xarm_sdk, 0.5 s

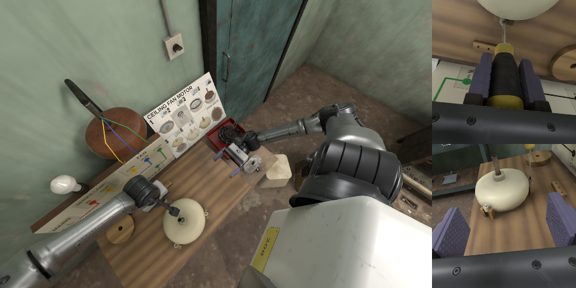R 278 -254 1002, 26 96 -9, 97 -26 0, 92. L 421 -3 1017, 0 0 -100, 17 99 0, 29. Base. Camera 193 -52 1674, 23 -37 -90, -85 -53 0
right.set_servo_cartesian([277.6, -253.9, 1001.8, -179.8, -84.8, 74.6])
right.set_gripper_position(834)
left.set_servo_cartesian([420.8, -3.4, 1017.4, -180.0, -0.3, 170.5])
left.set_gripper_position(261)
base.move(0.0, 0.0, 0.0)

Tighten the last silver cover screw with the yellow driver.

right.set_servo_cartesian([277.1, -254.2, 1001.8, -179.5, -84.8, 74.3])
left.set_servo_cartesian([419.3, -3.6, 1016.8, -180.2, 0.2, 109.9])
left.set_gripper_position(0)
